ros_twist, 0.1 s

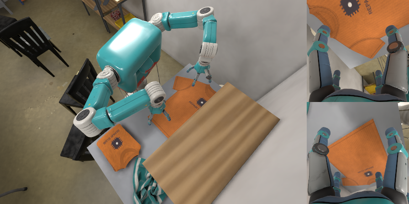R 394 -278 231, 0 0 -100, 0 100 0, 126, tips 0 -73 123, 72 0 123, 0 72 123, -72 0 123. L 473 67 190, 0 0 -100, 0 -100 0, 126, tips 0 73 123, 73 0 123, 0 -73 123, -73 0 123. Base. Camera 568 -494 949, -28 32 -90, 84 54 -7

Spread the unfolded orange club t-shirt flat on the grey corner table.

right_twist: {linear: {x: 0.000, y: 0.000, z: 0.000}, angular: {x: 0.00, y: 0.00, z: 0.00}}
right_gripper: {position: 0.126}
right_thumb: {thumb_x: 0.000, thumb_y: 0.000, thumb_z: 0.000}
right_index: {index_x: 0.000, index_y: 0.000, index_z: 0.000}
right_middle: {middle_x: 0.000, middle_y: 0.000, middle_z: 0.000}
right_ring: {ring_x: 0.000, ring_y: 0.000, ring_z: 0.000}
left_twist: {linear: {x: -0.004, y: -0.005, z: -0.001}, angular: {x: 0.00, y: 0.00, z: 0.00}}
left_gripper: {position: 0.126}
left_thumb: {thumb_x: 0.000, thumb_y: 0.000, thumb_z: 0.000}
left_index: {index_x: 0.000, index_y: 0.000, index_z: 0.000}
left_middle: {middle_x: 0.000, middle_y: 0.000, middle_z: 0.000}
left_ring: {ring_x: 0.000, ring_y: 0.000, ring_z: 0.000}
cmd_vel: {linear: {x: 0.007, y: 0.023}, angular: {z: -0.52}}
